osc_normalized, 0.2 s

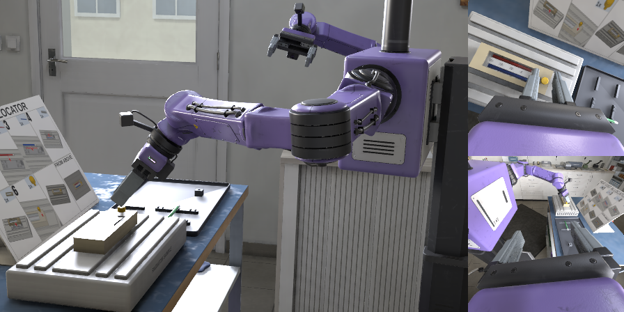R 357 -204 1220, -9 94 -32, 96 17 22, 94. L 499 437 982, 57 24 -78, 38 -92 0, 28. Camera -156 1518 1364, 35 -91 -23, -93 -37 2

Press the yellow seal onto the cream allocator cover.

[0.000, 0.000, 0.000, 0.000, 0.000, 0.000, -1.00, -0.112, -0.043, 0.190, 0.000, 0.000, 0.000, 0.16]
